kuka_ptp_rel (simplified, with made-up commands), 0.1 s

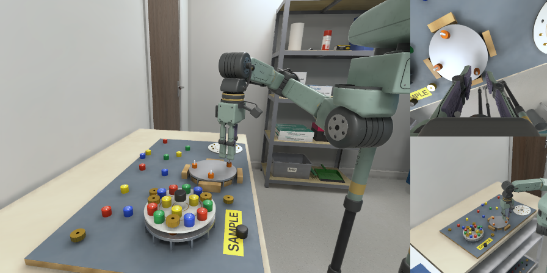R joints 73 103 -68 132 -66 96 -95, 550 -22 89, 0 0 -100, -38 -92 0, 30. Torso joints 618. Base. Camera 542 596 315, 13 -95 -28, -99 -14 2

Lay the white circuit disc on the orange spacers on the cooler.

PTP_REL {A1 2.63, A2 0.16, A3 0.73, A4 -1.29, A5 0.44, A6 0.94, A7 -3.54}
